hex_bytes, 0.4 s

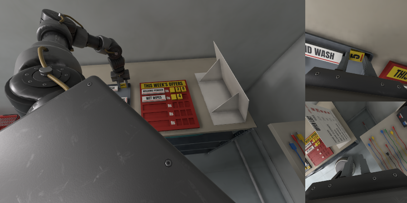R 596 249 152, 3 96 29, 96 6 -28, 20. L -201 696 572, 0 100 0, 98 0 18, 39. Base. Head 44 58. Camera 720, 0 85 53, 100 0 0

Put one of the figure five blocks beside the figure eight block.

800800800800800800D117D686F67E8037FD8AEB82800800800800800
